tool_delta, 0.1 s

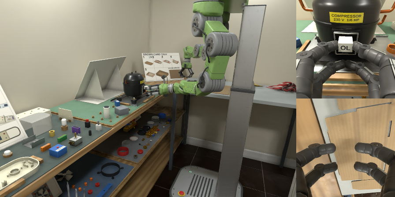R 364 368 1893, -2 100 -3, 85 0 -53, 28, tips 18 -22 130, 18 22 130, -18 22 131, -18 -22 131. L 9 341 1301, -89 20 40, 41 1 91, 18, tips 18 16 146, 18 -17 146, -18 -5 142, -18 5 141. Base. Camera 1248, 1 29 96, 100 -2 0

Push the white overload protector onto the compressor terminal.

R500500500500500500501t500500500i500500501m500500500 L501500506500500500485t500479490i500531485m500517490r500482490 B500500500
